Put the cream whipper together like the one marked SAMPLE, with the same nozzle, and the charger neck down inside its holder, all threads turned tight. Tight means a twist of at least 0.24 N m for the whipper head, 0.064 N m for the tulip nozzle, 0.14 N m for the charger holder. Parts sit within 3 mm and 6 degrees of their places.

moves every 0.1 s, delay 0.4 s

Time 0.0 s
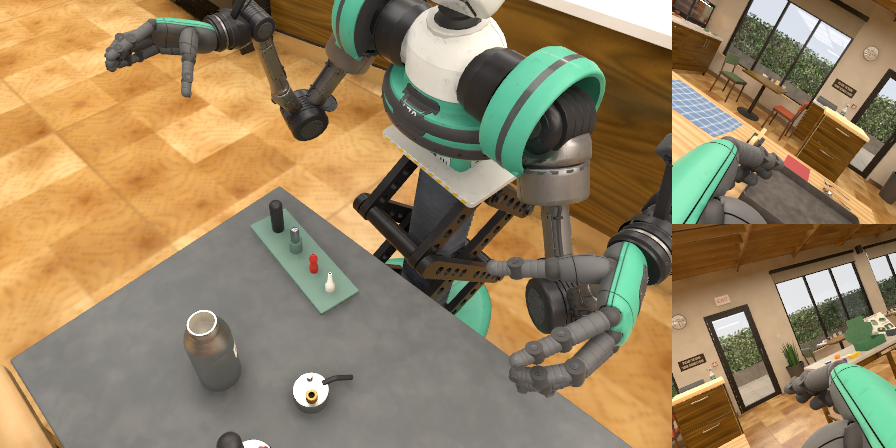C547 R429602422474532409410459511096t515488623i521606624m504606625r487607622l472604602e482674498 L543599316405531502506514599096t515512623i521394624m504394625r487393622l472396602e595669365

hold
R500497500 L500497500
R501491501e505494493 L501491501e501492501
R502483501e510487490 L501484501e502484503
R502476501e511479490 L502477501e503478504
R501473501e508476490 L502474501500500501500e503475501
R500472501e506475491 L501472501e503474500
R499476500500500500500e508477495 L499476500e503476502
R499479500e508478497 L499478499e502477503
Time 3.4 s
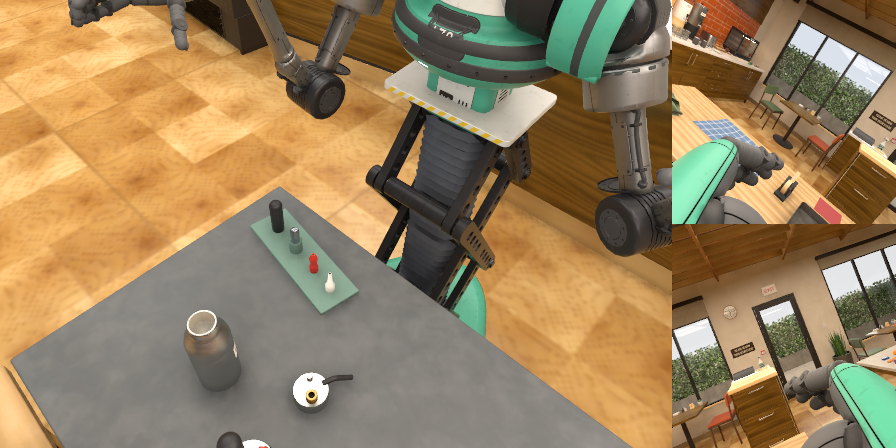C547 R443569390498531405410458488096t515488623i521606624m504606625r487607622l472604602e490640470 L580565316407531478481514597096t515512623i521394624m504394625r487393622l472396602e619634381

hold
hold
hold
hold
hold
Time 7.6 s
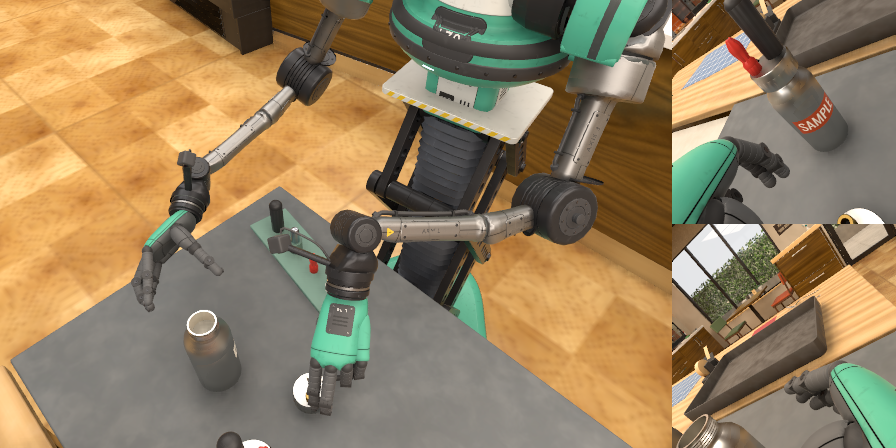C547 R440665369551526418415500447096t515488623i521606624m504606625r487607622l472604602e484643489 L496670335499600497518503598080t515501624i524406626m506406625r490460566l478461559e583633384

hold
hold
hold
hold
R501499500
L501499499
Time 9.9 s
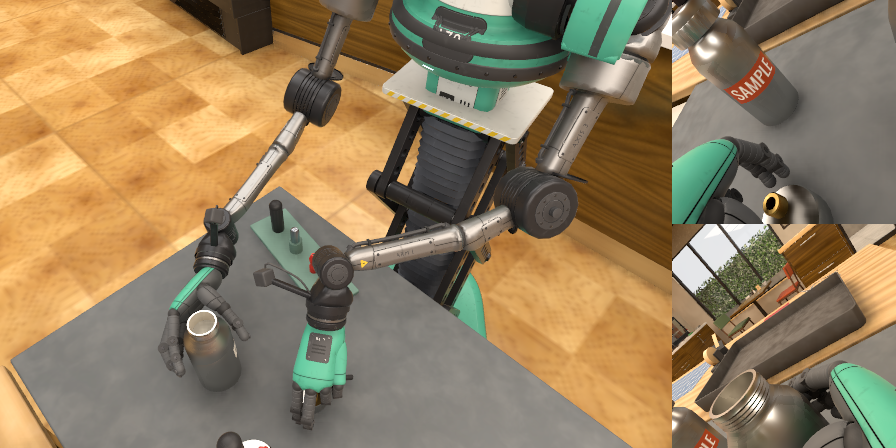C547 R455674343552526418415500447091t515494624i521600625m504600625r488601622l472600605e490641466 L491690337500600500519500598080t515501624i524406626m506406625r490460566l478461559e578633387

hold
R501500500t500504500i500497500m500497500r500497500l500501500 L501501500t500496500i500502500m500503500
R501500499t500506500i500495500m500495500r500495500l500499500 L501502500t500490500i500508500m500508500
R501501499i500495500m500495500r500495500l500498501 L500503500t500486500i500511500m500512500
R501500499t500505500i500495500m500495500r500495500l500495502 L500503500t500488500i500511500m500512500
Rt500506500i500495500m500495500r500495500l500495502 L500502500t500495500i500504500m500505500
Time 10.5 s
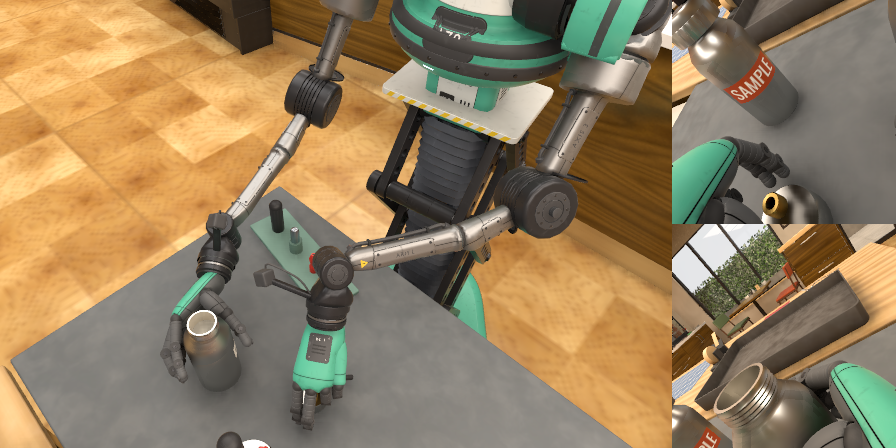C547 R455674342551526418415500447090t515495624i521599625m504600625r488600622l472601604e490641465 L492690337500600500519500598079t515500624i524406626m506406625r490460566l478461559e578634387

Rt500506500i500495500m500495500r500495500l500495502 Lt500501500i500504500m501504500
Rt500506500i500495500m500495500r500495500l500494501 Lt500492500i500504500m500504499r500500499
Rt500505500i500495500m500495500r500495500l500499500 Lt502473496i499513499m500513497r500500497l501500498
R501500500t500505500i500495500m500495500r500495500 Lt503457488i498520496m499520494
Rt499500500i500495500m500495500r500495500 Lt504457487i498520496m500520494r500500497l501499497
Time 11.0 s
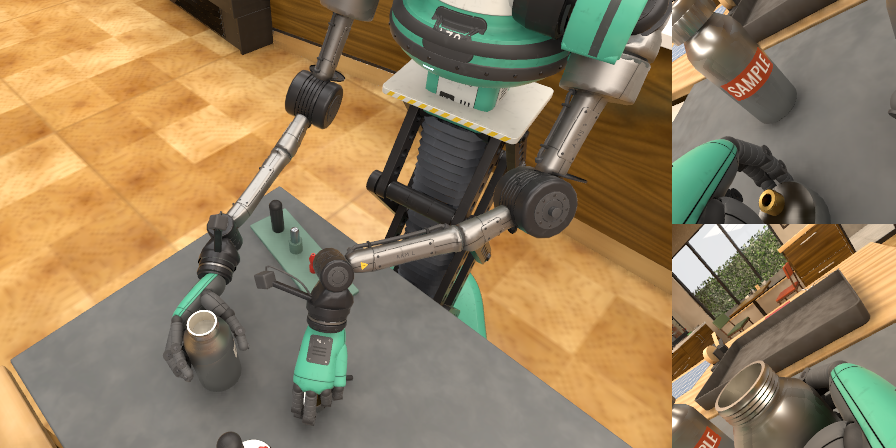C547 R456674342551526418415500447072t515504624i521590625m504592625r488592622l473591609e490641465 L492691337500600500519500598056t515489624i524417626m506418625r490460566l478461559e578634387

Ri500495500m500495500r500495500 Lt503461489m500520495r500500497
Ri500495500m500495500r500495500 Lt502468492i499516497m500517496l501500498
Ri500495500m500495500r500495500 Lt501476495i499513498m500513497r500500497l500500498
Rt500501500i500495500m500495500r499500500 Lt501482497i499509499m500510498l500500498
Ri500495500m500495500r500501500 Lt500487498i499507499m500508499r500499497l500500498
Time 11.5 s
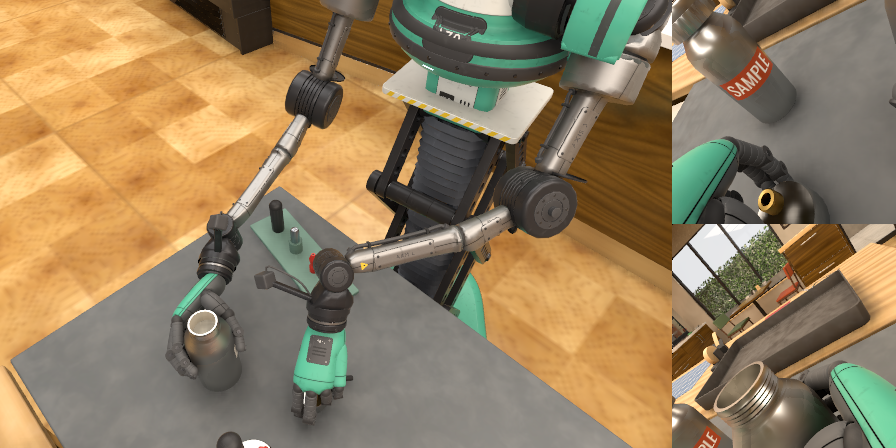C547 R456675342551526418415500447063t515505624i521583625m504584625r488584622l473589609e490641465 L492692337500600500519500598052t515486624i524420625m506420625r490460562l479460556e578634387

Ri501500500m500495500 Lt500490499i499505499m500506499r500499497l500499498
Rt500511500i500496499m500498499r500499500 Lt500492500i499504500m500505500l500499498
Rt501530497i500488498m500495498r500497500l499501500 Lr500499499
R500499500t503545491i499478495m500490497r500494499l499500500 L500499500t501486499i499506500m500507499r500498499
R500496500t503546488i499476494m500487496r500493499l499499500 L500496500t501479497i499510499m500510498
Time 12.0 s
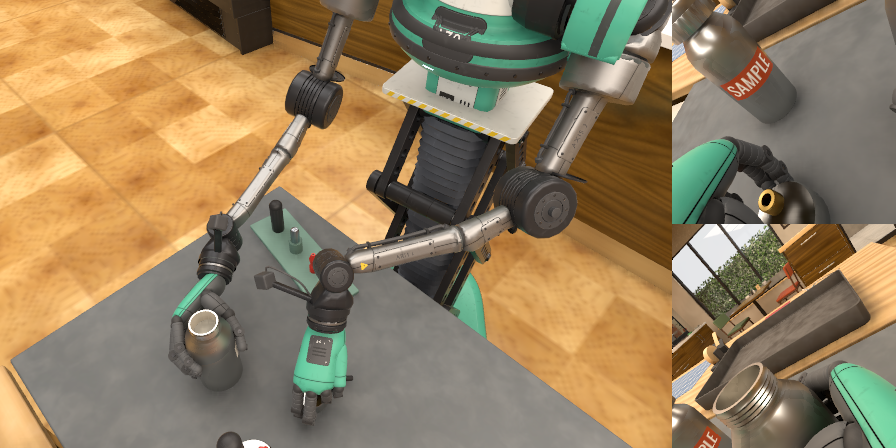C547 R456675342551526418415500447058t515504624i521577625m504578626r487583622l473588609e490641465 L492692337500600500519500598053t515488624i524419625m506420625r490459559l479460553e578634387

R499492500t503542489m500486496r500492499l500497501 L500490500500501500500t502474495i499512498m500513497
R499485500l500496501 L501478500500505500500l500499499
R499480500r501492499e486497510 L503467500500510500500t501477496i499511499m500512497r499499499
R501481500l501498501e483496510 L506457500500518501500t501480497i499510499m500511498
R501486501e485496508 L511452500500524500500t501483497i499509499m500510498
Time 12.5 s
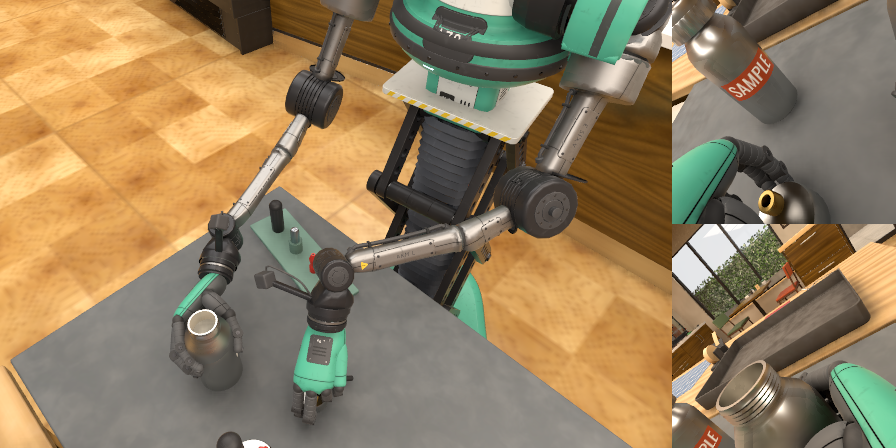C547 R456674342551526418415500447049t515513623i520576624m504578625r487583621l473588609e490641466 L492690337500600500519500598053t515487624i524419625m506420625r490457557l478459552e578634387

R501492501e491498505 L518451499500528500500t500485498i499508499m500509498
Re496499501 L523452498500530500500t500486498i499507499m500508498e540488475
L530455497501531500500i499506500
Rt501541490l501499500 L534458496501531500500
L539463496501532500500t501484499i499507500
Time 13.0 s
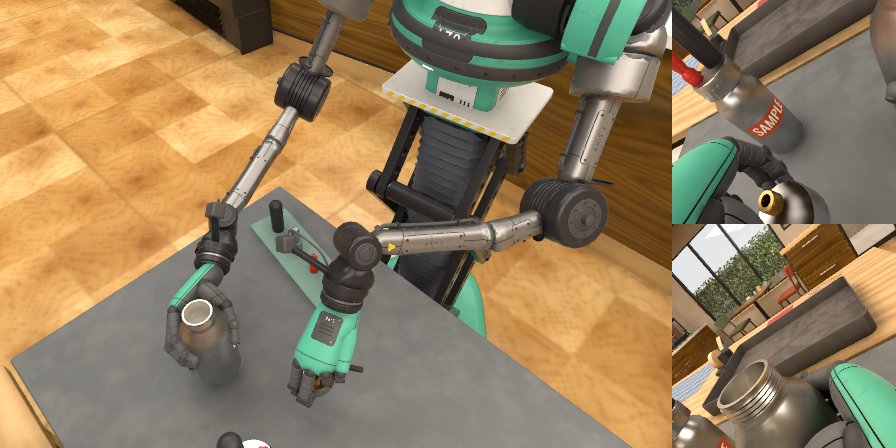C547 R456667342551526418415500447049t516513623i520576624m504578625r487582621l473588610e484640470 L496669336500600499551500586053t515487624i524420625m506420625r489457556l478458551e591632379

L543466496501532500500t501483498i499508499m500509498
L546470496501531500500t501481498i499509499
L548475495501531500500
L550480495501531500500t501482497
L551483495501531500500i499508499
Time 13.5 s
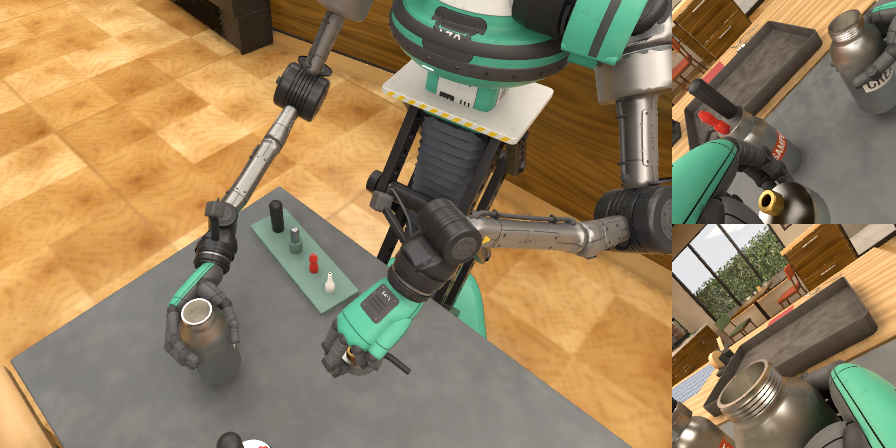C547 R456667342551526418415500447049t516513623i520576624m504578625r487582621l473588609e484640470 L514649335500600499589500545053t515488624i524419626m506420625r489457556l478458551e614623369

L548490496501529500500
Rt500541490 L543496496501526500500t501484498
L532501497501519500500
L520502498501512500500
R499499500 L509502499501506500500
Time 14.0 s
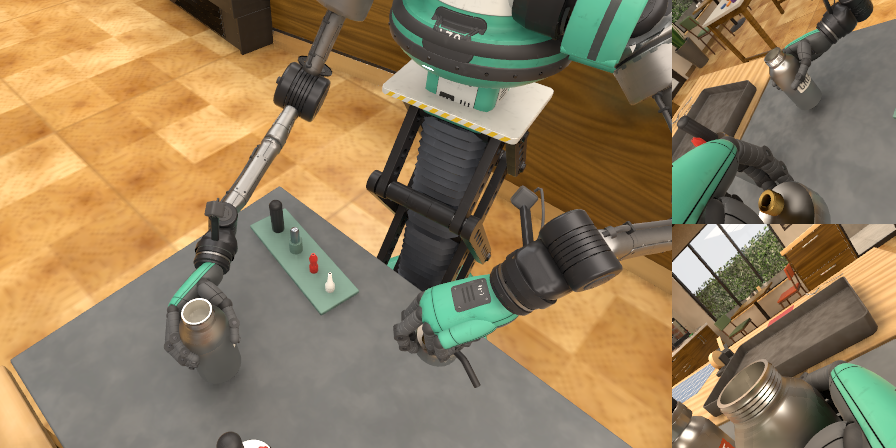C547 R456667342551526418415500447049t516513623i520576624m504578625r487582621l473588609e484640470 L539640332500600499600500491053t515487624i524419625m506420625r489457556l478458551e633613368

L503500500
hold
L501498501500500499500
hold
Rt499541490m501486496l502499500
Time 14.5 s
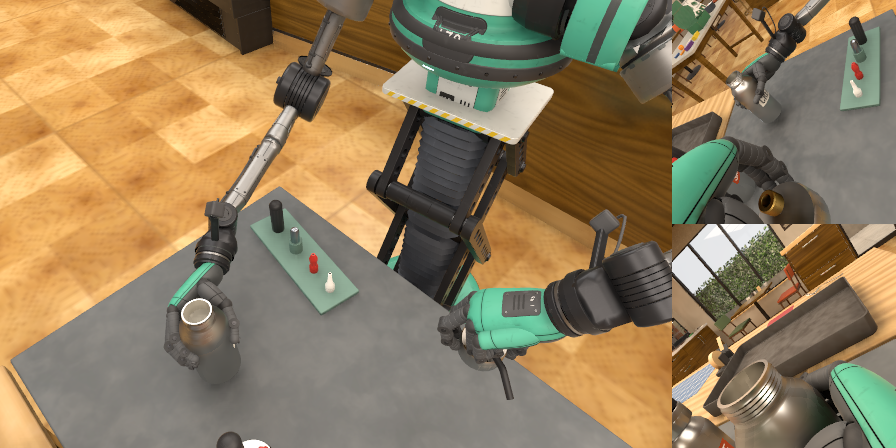C547 R456667341551526418415500447049t516513623i520576624m504578625r487582621l473588609e484640470 L549641331499600500596501470053t515488624i524420625m506420625r489457556l478458551e637611369

hold
hold
hold
L501500502
hold
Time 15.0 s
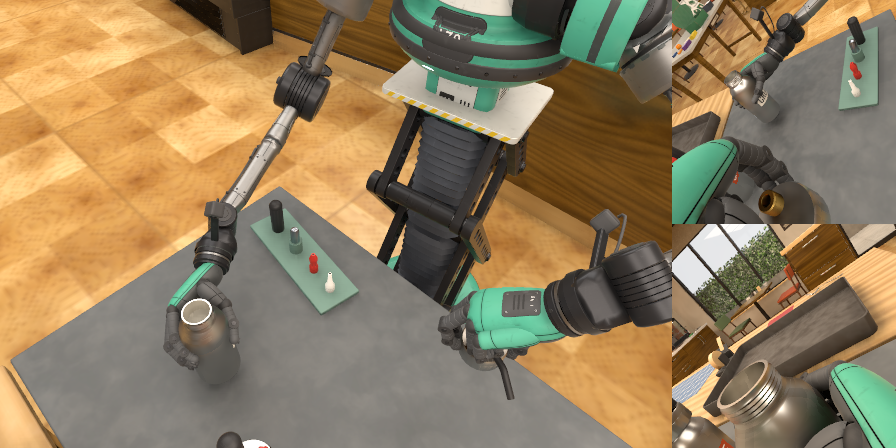C547 R456667341551526418415500447049t515513623i520576624m504578625r487582621l473589609e484640470 L549641331500600500596500470053t515488624i524420625m506420625r489457556l478458551e637610369

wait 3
B500499499
B500498498
B500497496
B500496494
B500494492
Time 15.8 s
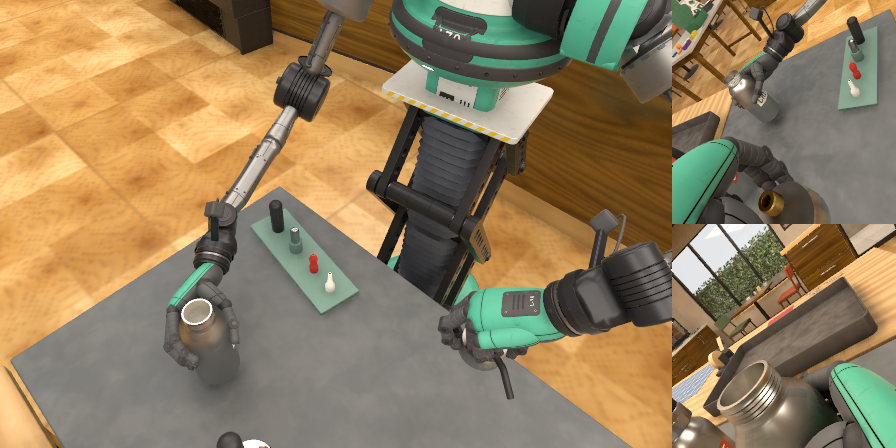C547 R456667342551526418415500447049t515513623i520576624m504578625r487582621l473589609e484640470 L549641332500600500596500470053t515488624i524420625m506420625r489457556l478458551e637610369

R500499501 B501493491
B501493490
B500492489
B500491487
B501491486
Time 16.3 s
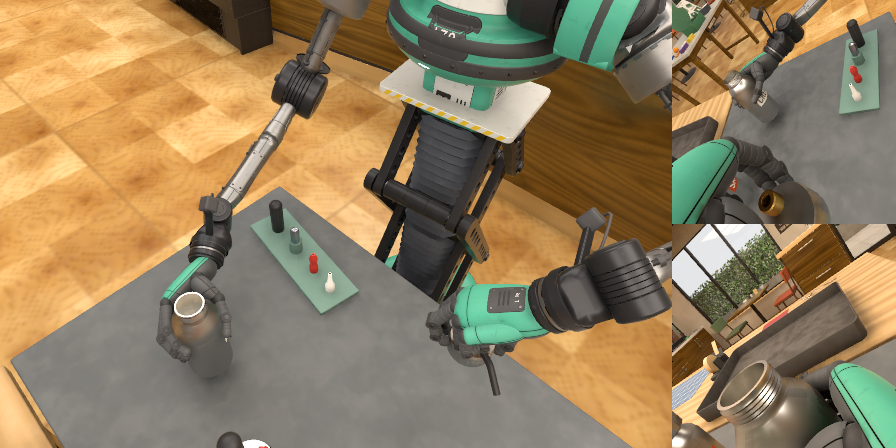C547 R451667346549526417414500449049t515513623i520576624m504578625r487582621l473589609e482640473 L544641333500600500595500468053t515488624i524420625m506420625r489457556l478458551e633610368

B501491486
B500490486
B500489485
B500489484
B501489484
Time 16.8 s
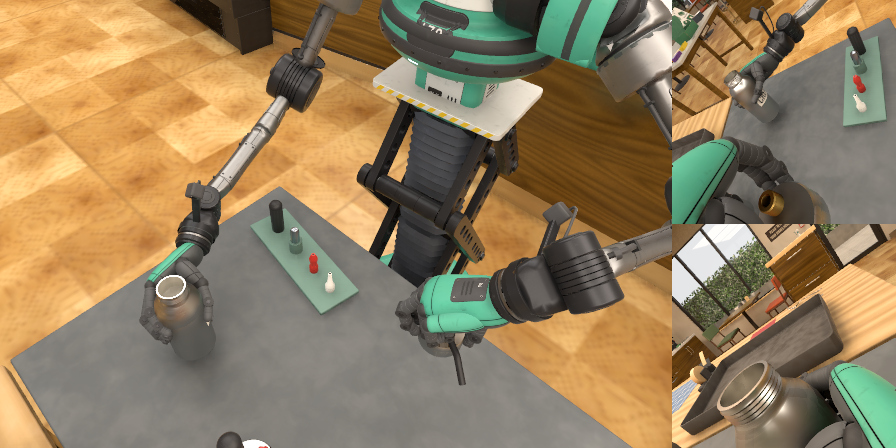C547 R442667353546526415412500453049t514513623i520576624m504578625r487582621l474589609e479640479 L534641337500600500593500464053t515488624i524420625m506420625r489457556l478458551e625610368

B501489484
Rt502541490i500477495l500499500 B500489484
B500489485
B501490486
B501490486
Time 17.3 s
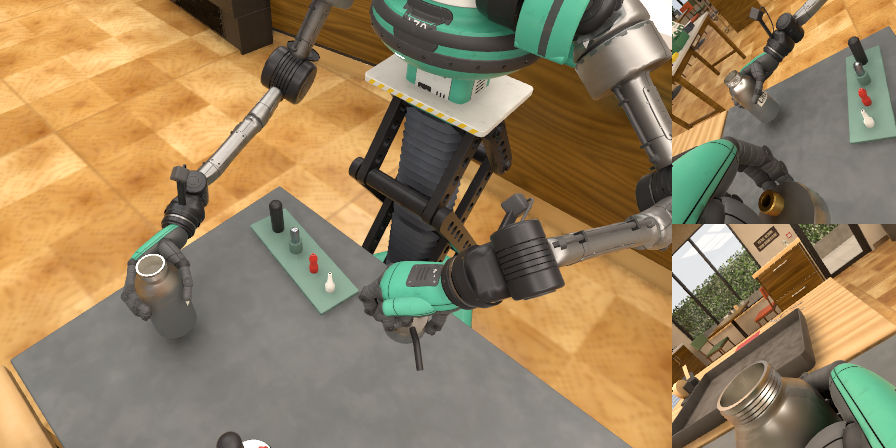C547 R431667364541526412409500458049t514513623i520576624m504578625r487582621l474589609e475640487 L522641342500600500591500459053t515488624i524420625m506420625r489457556l478458551e614610367

B500491486
B500491488
B500492489
B500493490
B500494491
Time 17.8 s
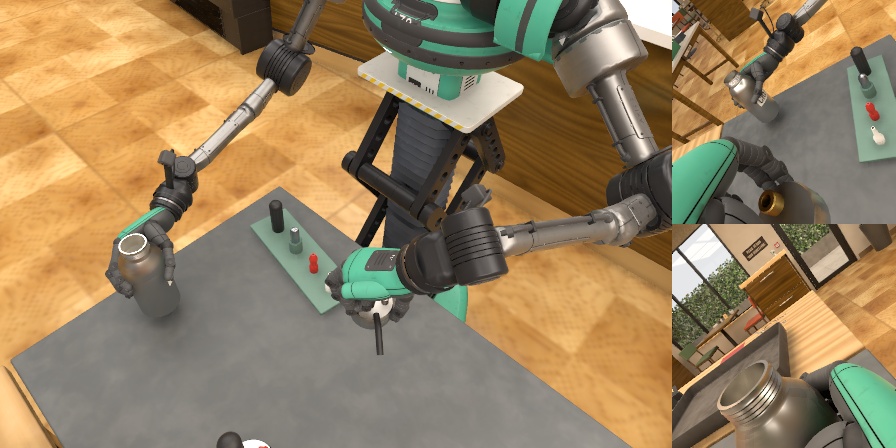C547 R422667374536526410407500463049t515513623i520576624m504578625r487582621l473589609e472640495 L511641347500600500589500454053t515488624i524420625m506420625r489457556l478458551e605610368

B501495493
B501496494
B500497496
B500498497
hold
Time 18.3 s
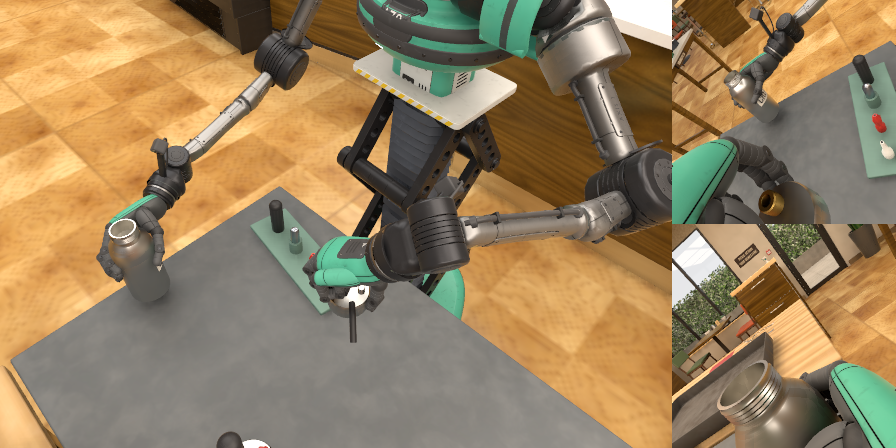C547 R416667381533526409406500466049t515513623i520576624m504578625r487582621l473589609e471640500 L505641351500600500587500451053t515488624i524420625m506420625r489457556l478458551e599610368

hold
hold
hold
hold
R500498501
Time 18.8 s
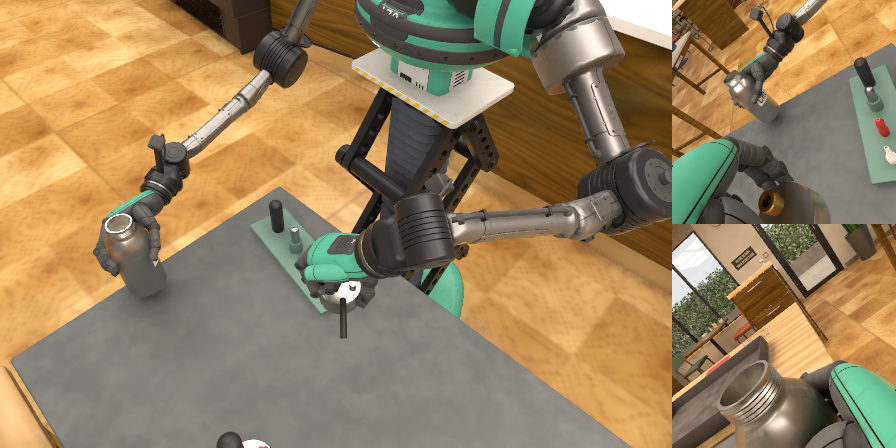C547 R414667382532526409406500467049t515513623i520576624m504578625r487582621l473589609e470640501 L503641352500600500587500450053t515488624i524420625m506420625r489457556l478458551e597610368

hold
hold
hold
hold
hold
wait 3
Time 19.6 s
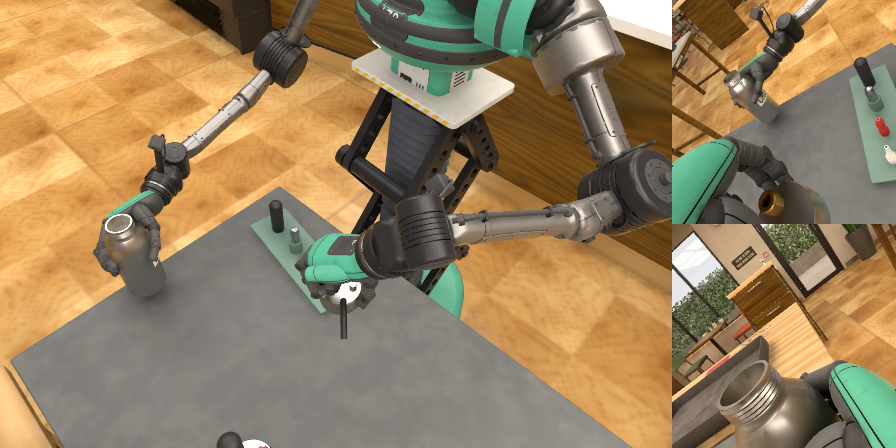C547 R414667382532526409406500467049t515513623i520576624m504578625r487582621l473589609e470640501 L503641352500600500587500450053t515488624i524420625m506420625r489457556l478458551e597610368

hold
R501498501
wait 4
B500500499
B500502492
B499504480
B499507465
B499510452
B499513441
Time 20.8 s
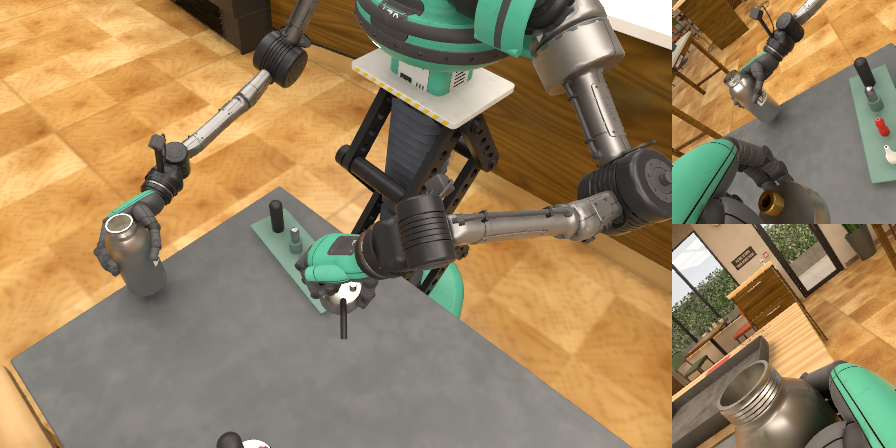C547 R414667383532526409405500467049t515513623i520576624m504578625r487582621l473589609e471640502 L503641352500600500586500450053t515488624i524420625m506420625r489457556l478458551e597610368

R500499500 Lt501483498i500507500m499509499 B499515432
B499516426
B499516424
B499516425
Lt501484498m500508498 B499515429
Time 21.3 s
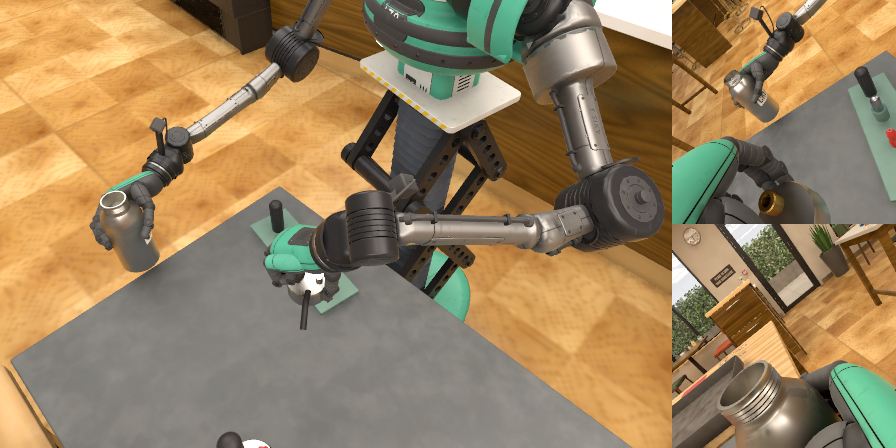C547 R405667401516526405401500483049t515513623i520576624m504578625r487582621l473589609e481640511 L487641357500600500577500436053t515488624i524420625m506420625r489457556l478458551e580610356

Lt501485498i499507499 B499514437
Lt501486498i499506499 B499512447
Lm500507498 B499509459
B500505474
Lt501483498i500507499m500508498 B500502489
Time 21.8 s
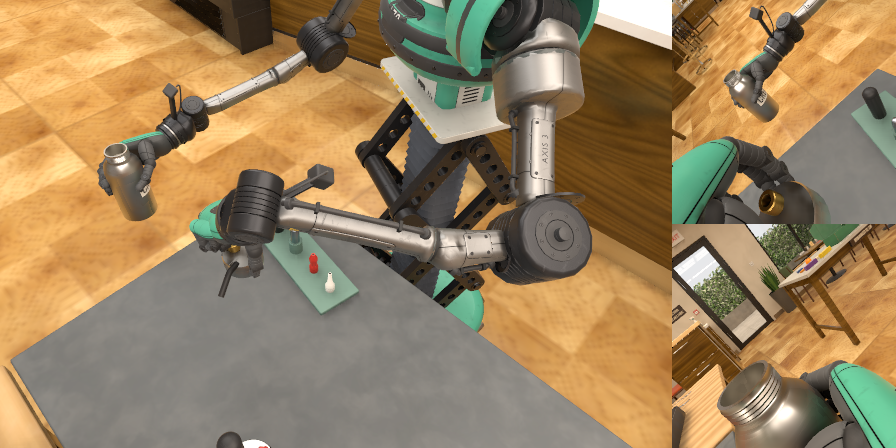C547 R396667435491526404400500510049t515513623i520576624m504578625r487582621l473589609e498640520 L463641370500600500558500418053t515487624i525419626m506420626r489457556l478458551e554610345

Lt501481497i500509499m500510498
Li499509499
hold
hold
Lt500483498i499508499m500509498
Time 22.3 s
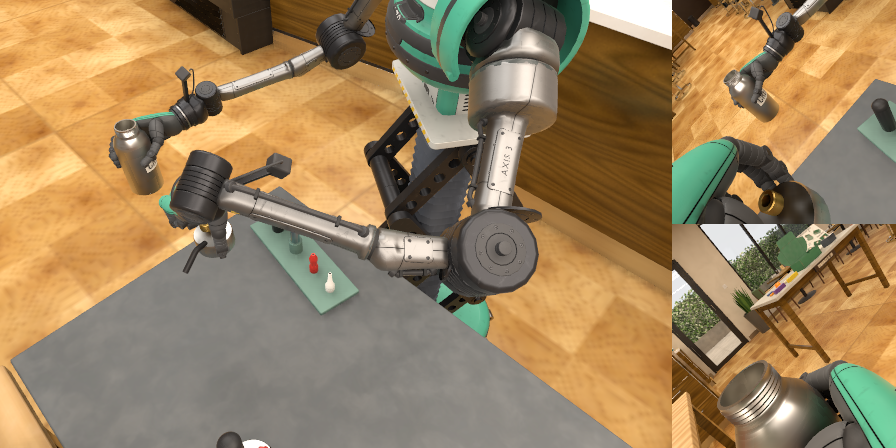C547 R395667448481526405402500520049t515513623i520576624m504578625r487582621l473589609e504640522 L455641376500600500549500413053t516487624i524419625m506420625r489457556l478458551e544610343

Rt503541490i500478496m500486496l499500500
hold
hold
R505498496501499500500 L500493504t501483498
R510499490502497500500 L498488509
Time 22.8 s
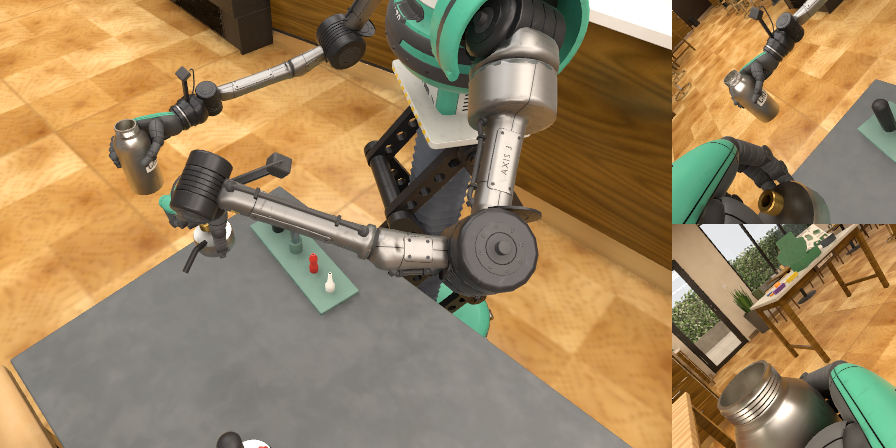C547 R395667448481526405402500520049t515513623i520576624m504578625r487582621l473589609e503640522 L455641376500600500549500413053t515487624i524419625m506420625r489457556l478458551e545610342

R518500481503493500500 L493484519500499500500
R524500474504491500500 L489484529
R529500469504489500500 L487491535500499500500
R531500467503488500500 L487501535
R532500466503488500500 L491508526500499501500
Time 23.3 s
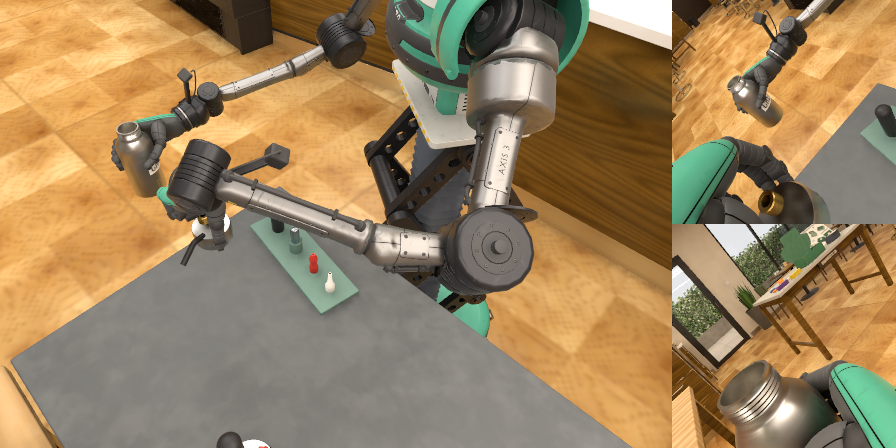C547 R399667444485528405401500515049t515513623i520576625m504578625r487582621l473589609e504640523 L454638380500600500549500413053t515487624i524420625m506420625r489457556l478458551e542611343

R532500465502488500500 L495508515
R532500465502487500500 L499505507
R532501465501487499500
R532501465500488499500
R532501465500488500500
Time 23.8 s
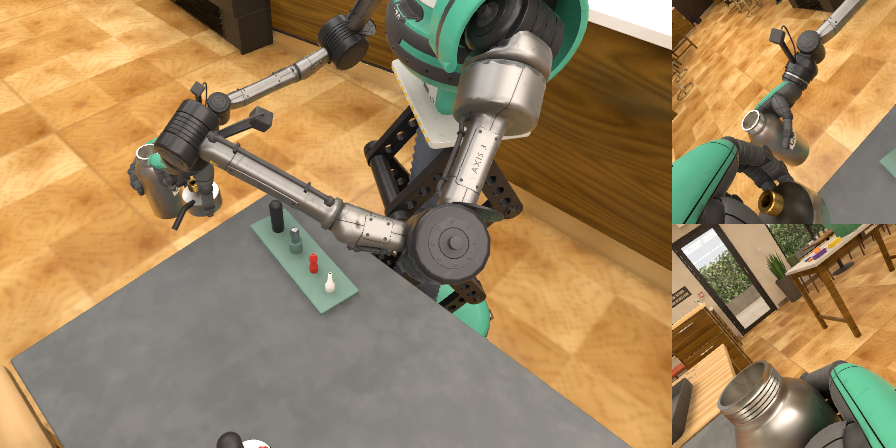C547 R415668426505532406400500495049t515513623i520576625m504578625r487582621l473589609e505641522 L448638395500600500550500414053t515487624i524420625m506420625r489457556l478458551e533614349

R532501466499487500500
R531501466498488499500
R532502466498488499500
R531502466498489499500 L501499500
R526503471497490499500 L501503500
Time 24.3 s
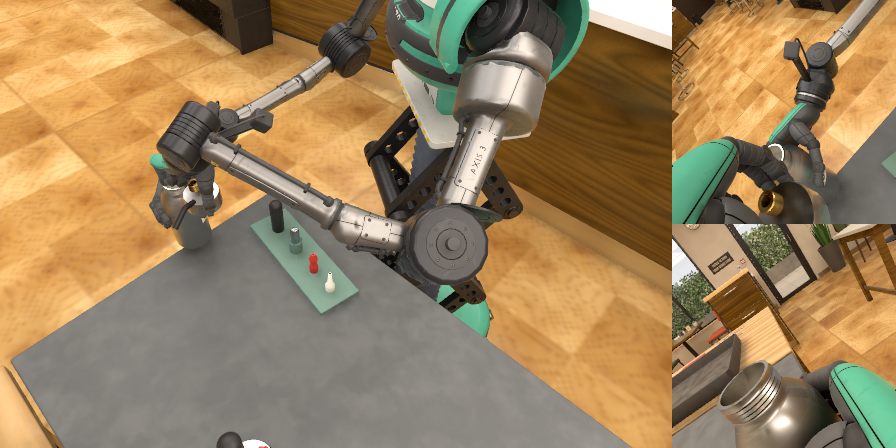C547 R433669408527532409404501472049t515513623i520576625m504578625r487582621l473589609e506641513 L448639395500600500551500414053t515487624i524420625m506420625r489457556l478458551e533615349

R520506478497492499500e498496483 L501507500
R512508488e496496490 L501514500
R505509495500498500500e496497495 L500517501
R502506499e496498498 L500515501500500500500
R501505501e497499500 L501511501
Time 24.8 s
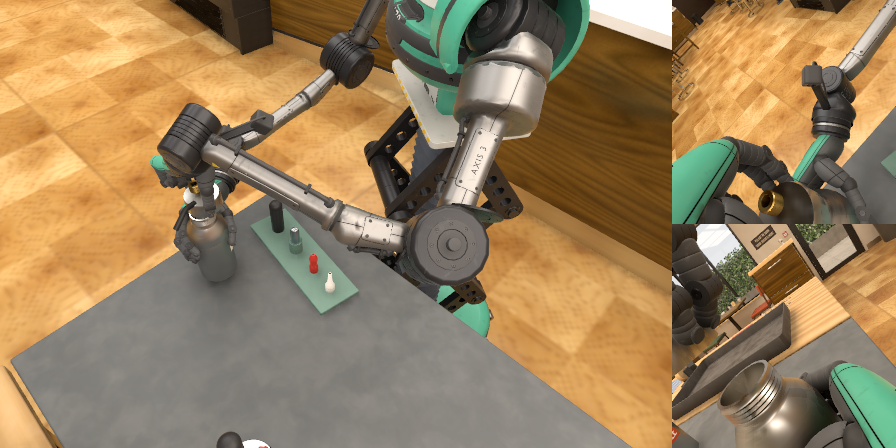C547 R448672392544526414411500454049t515513623i520576625m504578625r487582621l473589609e507641502 L448640395500600500551500414053t515487624i524420625m506420625r489457556l478458551e534615349

Re498499502
L501501500
L500500500
hold
hold
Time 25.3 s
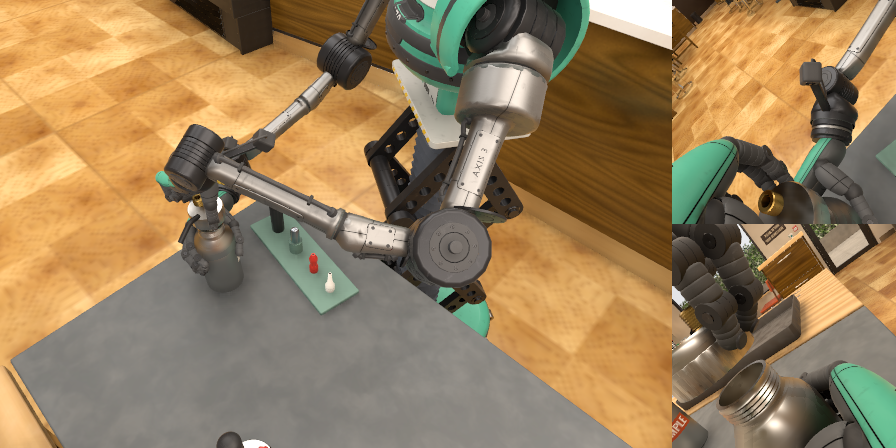C547 R450674390546525415412500453049t515513623i521576625m504578625r487582621l473589609e505639500 L448647395500600500551500414053t515487624i524420625m506420625r489457556l478458551e535617350

hold
L499498501
hold
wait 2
L500500501
L500502501499500501500
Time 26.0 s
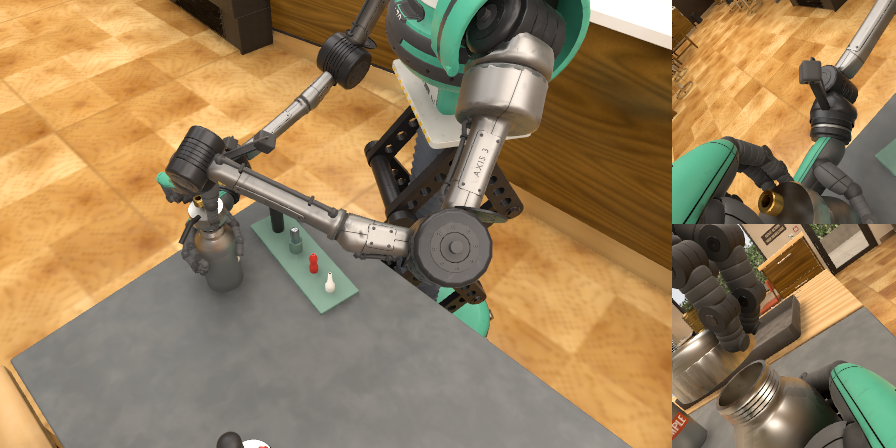C547 R450675390545526415412500453049t515513623i521576625m504578625r488582621l473590609e505639500 L448647395500600500551500414053t515487624i524420625m506420625r489457556l478458551e535617350

L500504502498500502500
L500505502498501503500
Rt501540490 L500506502499501503500
L500506501
L500506501
L500506501
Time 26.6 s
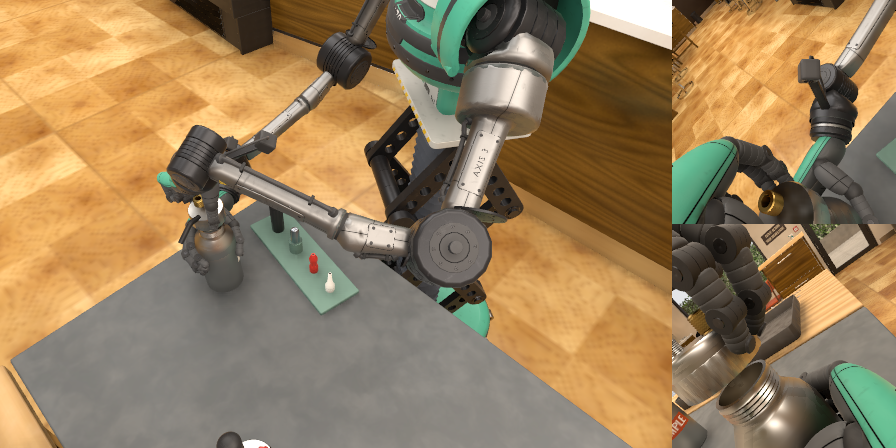C547 R450675390545526415412500453049t516513623i521576625m504578625r488582621l473589609e505639500 L448649396498600498550500414053t515487624i524420625m506420625r489457556l478458551e536618350

L500506500
L500505500
L500504500
hold
L500502500
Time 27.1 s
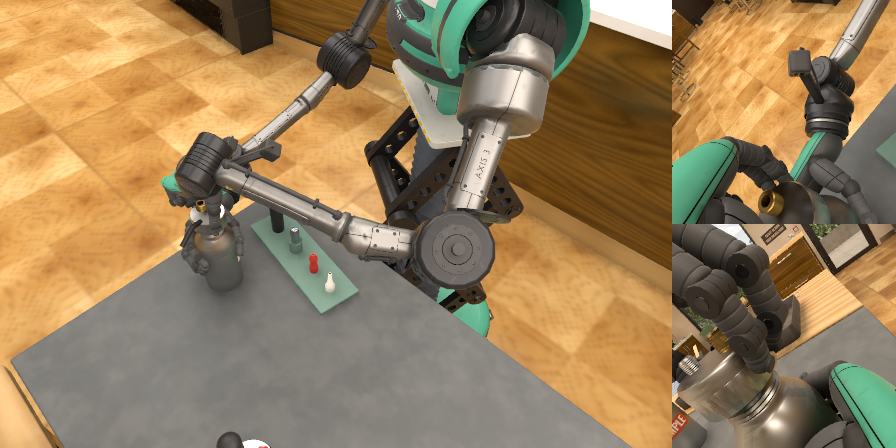C547 R450674390545526415412500453049t515513623i521576625m504578625r488582621l473589609e505639500 L448652396496600498550500413053t515488624i524420625m506420625r489457556l478458551e537619350

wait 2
L500502500500502500500
L500502500500506500500
L500502500500513499500
L500502500499519499500
L500502500499527499500
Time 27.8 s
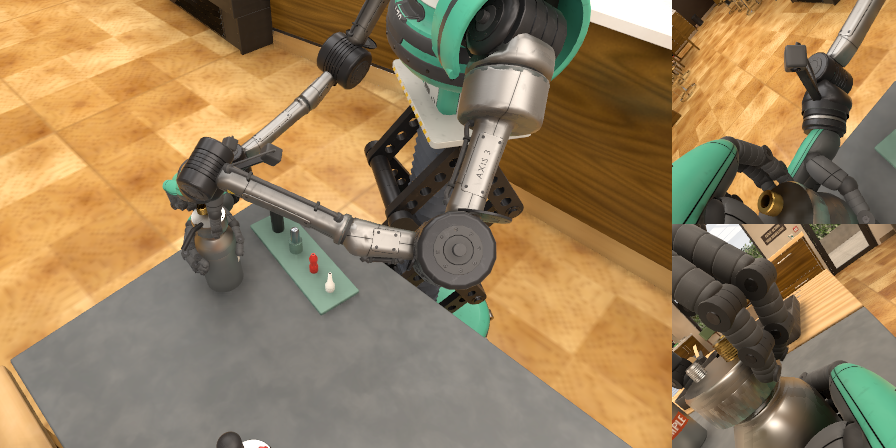C547 R450675390545526415412500453049t515513623i521576625m504578625r488582621l473590609e505639500 L448653396495600498549501413053t515488624i524420625m506420625r489457556l478458551e537619350

L500502500500534499500
L500502500500541499500t500481498i499508500
L500501500500547499500
L500501500500551499500
L499501501500552498500e458476520
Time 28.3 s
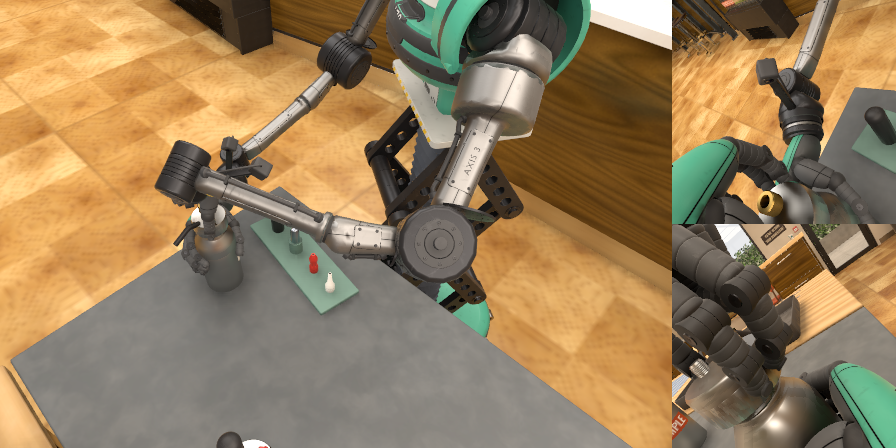C547 R450675390545526415412500453049t515513623i521576625m504578625r488582621l473590609e505639500 L448653396495600499512500401053t516488624i524420625m506420625r489457556l478458551e529618353

L499501501499552499500e460465515
L499500500500551499500e465461514
L499500500500548499500e470463515
L499500500500543499500t499482497e476468515
L499500500500532500500e484476511
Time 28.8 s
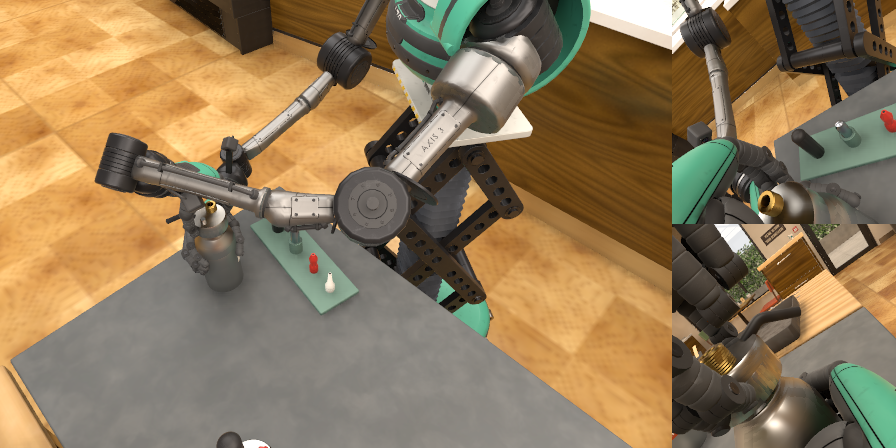C547 R450675390545526415412500453049t515513623i521576625m504578625r488582621l473590609e505640500 L448653397497600503430500428053t516488624i524420626m506420625r489457556l478458551e509607362

L499500499500521500500e490484507
L500500499500510500500
hold
L499500500500501500500
hold
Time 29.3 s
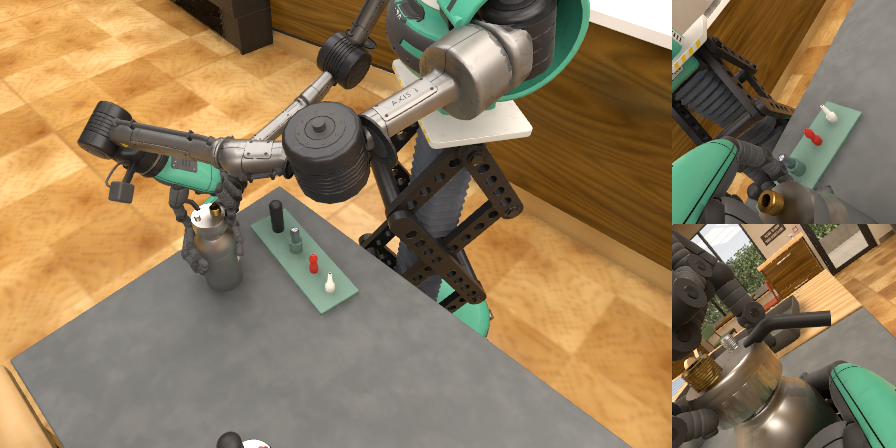C547 R450674390545526415412500453049t515513623i521576625m504578625r488582621l473590609e505640500 L448654397501600504401501486053t516487624i524419626m506420625r489457556l478458551e498593368

hold
Lt499487499i500507500m501507499
L500500500500499500500t500496500i500502500m500502500e498495500
Lt500501500i500499500m500499500e499493499
L499499500500499500500t500501500
L499495500500498500500t500502500i500498500m500498500e500493498
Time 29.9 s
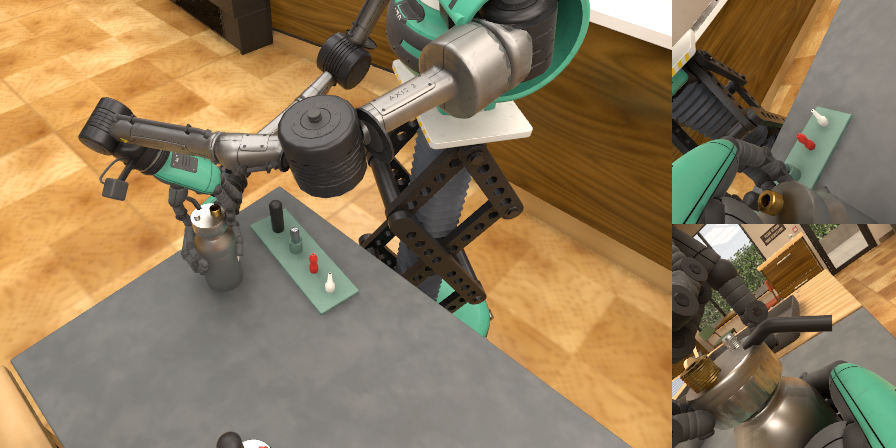C547 R450675390545526415412500453049t515513623i521576625m504578625r488582621l473590609e505640500 L448654396501600504401502489053t516487624i524419626m506420625r489457556l478458551e498593368

L499490500500496500500t500502500i500498500m500498500e501490496
L500485500500489500500t500506500i500494500m500495500r500501501l500501501e501490493
L500484500499479499500i499494500m500494500r500500503l500500503e506492489
L500487500499466499500i500497500m500496500r500501504l500501504e511496482
L500492499498456499500t500501500r501503505l501502506e519500475
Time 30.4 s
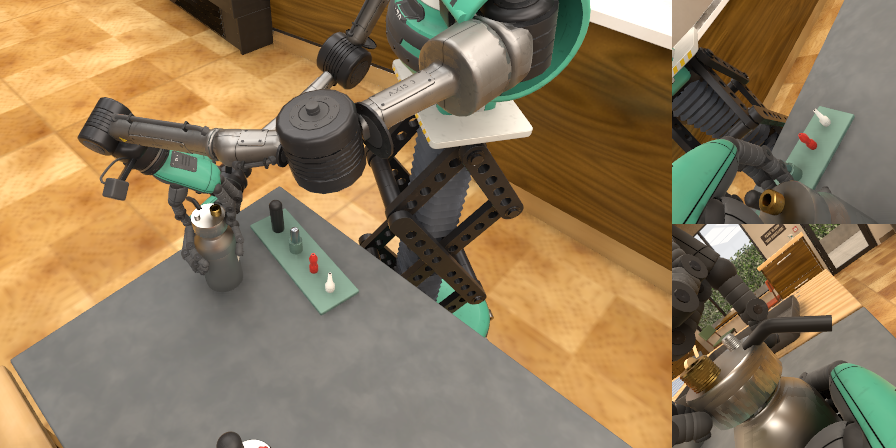C547 R450675390545526415412500453049t515513623i521576625m504578625r488582621l473590609e505640500 L447652397501600504401502486058t516489624i524416626m506417626r489457556l478458551e497589368

L500496499498450500500r500502506e526502469
L500498499499447500500l501500502e533505466
L500499499500446500500l500500502
L500499499500446500500r500500502
L500499499501446501500
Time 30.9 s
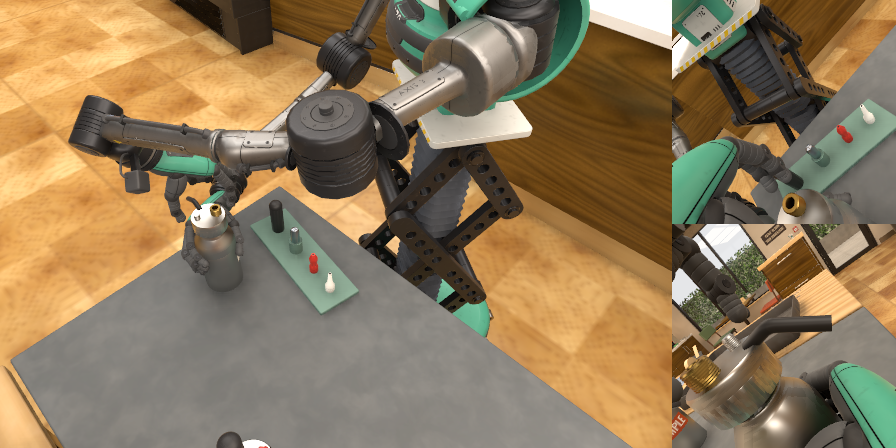C547 R450675390545526415412500453049t515513623i521576625m504578625r488582621l473590609e505639500 L447646397501600501423501436068t515495624i524412626m506411626r490459561l478460556e505587357

L500500499501446501500l501501501e542493473
L500500499501448501500
L500500500501450501500
L500499501501454501500
L501499501501457501500
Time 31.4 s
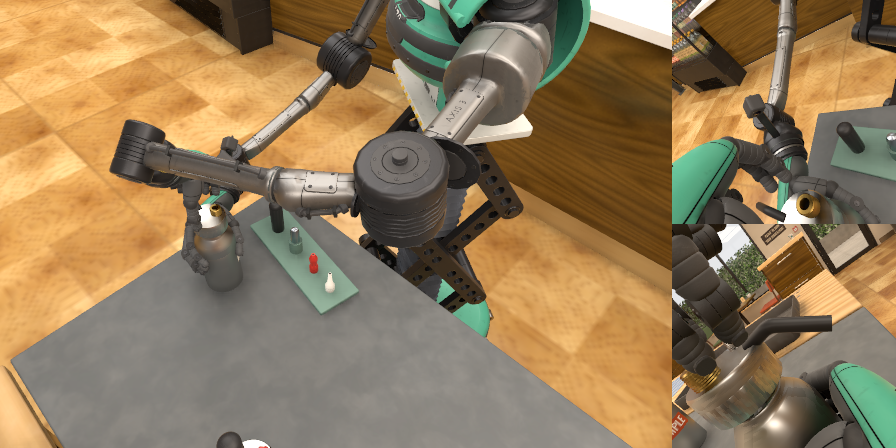C547 R450675390545526415412500453049t515513623i521576625m504578625r488582621l473590609e505639500 L447646396501600499509499400068t515495624i524412626m506411626r490460566l478461559e525587341

L501500501500459501500e510493496
L500500501500459501500
L500500501500459500500
L500501501500455500500e487504505
Rr500492498l500501500 L499500501500450500500
